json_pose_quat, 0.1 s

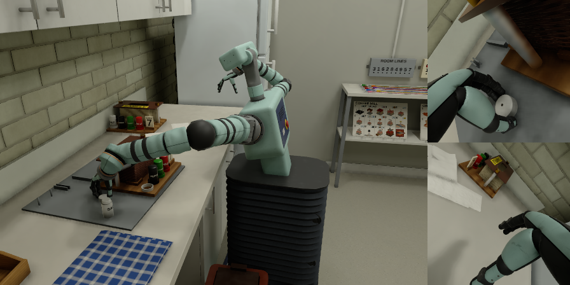R 326 -392 193, 0 0 -100, 100 0 0, 81, tips 13 -10 103, 18 89 104, 3 90 105. L 526 541 24, 0 0 -100, -97 23 0, 37, tips 12 -15 104, 20 -65 105, 5 -64 105. Base. Camera -150 1392 640, 28 -88 -38, -95 -30 -1
{"right": {"position": [0.326, -0.392, 0.193], "rotation": [0.001, -0.707, -0.707, 0.001], "gripper": 0.081, "thumb": [0.013, -0.010, 0.103], "index": [0.018, 0.089, 0.104], "middle": [0.003, 0.090, 0.105]}, "left": {"position": [0.526, 0.541, 0.024], "rotation": [0.000, -0.620, 0.785, 0.003], "gripper": 0.037, "thumb": [0.012, -0.015, 0.104], "index": [0.020, -0.065, 0.105], "middle": [0.005, -0.064, 0.105]}, "base": [0.000, 0.000, 0.000]}

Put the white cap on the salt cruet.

{"right": {"position": [0.327, -0.392, 0.193]}, "left": {"position": [0.527, 0.541, 0.024], "gripper": 0.029, "thumb": [0.012, -0.019, 0.104], "index": [0.020, -0.060, 0.105], "middle": [0.005, -0.060, 0.105]}}
